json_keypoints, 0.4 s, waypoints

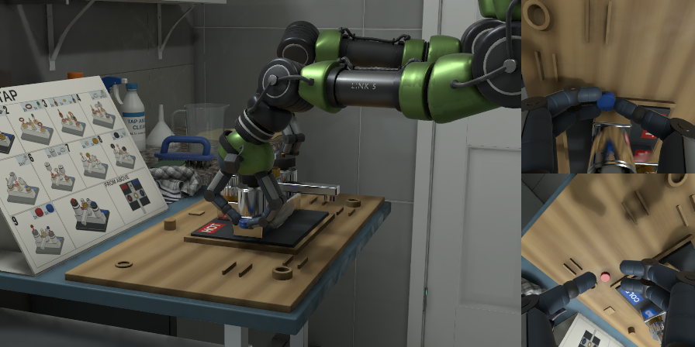R 533 -198 104, -1 1 -100, -84 55 1, 26, tips 0 -22 129, 12 21 130, -12 21 130. L 467 136 58, 0 1 -100, 100 1 0, 13, tips 0 15 129, 12 -16 131, -12 -15 131. Base. Camera 52 1174 379, 34 -92 -21, -94 -35 0
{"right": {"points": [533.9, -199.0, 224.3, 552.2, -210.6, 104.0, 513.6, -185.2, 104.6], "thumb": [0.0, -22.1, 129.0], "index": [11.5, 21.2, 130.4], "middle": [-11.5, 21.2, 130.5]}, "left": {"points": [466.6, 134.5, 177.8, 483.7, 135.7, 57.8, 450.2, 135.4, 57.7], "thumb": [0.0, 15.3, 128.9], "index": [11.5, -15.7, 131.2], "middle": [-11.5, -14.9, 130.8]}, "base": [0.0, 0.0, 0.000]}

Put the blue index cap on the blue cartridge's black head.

{"right": {"points": [548.4, -252.9, 194.2, 567.8, -265.3, 74.2, 529.3, -239.6, 74.3], "thumb": [0.0, -21.5, 128.7], "index": [11.5, 21.2, 130.1], "middle": [-11.5, 21.3, 130.4]}, "left": {"points": [470.5, 86.9, 271.7, 480.3, 89.1, 151.7, 460.5, 86.5, 151.7], "thumb": [0.0, 11.0, 126.9], "index": [11.5, -9.7, 128.2], "middle": [-11.5, -9.9, 128.8]}, "base": [0.0, -0.1, 0.000]}
